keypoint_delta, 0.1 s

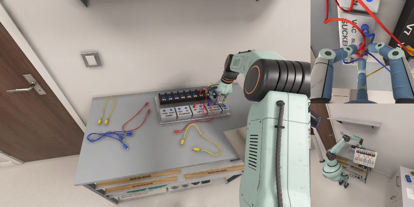R 371 581 560, 0 100 0, 23 -1 97, 28, tips 0 -20 147, 20 11 148, -21 12 147. Base. Camera 1523, 0 74 68, 100 0 0

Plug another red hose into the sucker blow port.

R499494500503500504498500496t500500500i498499499m503499499 B500500500
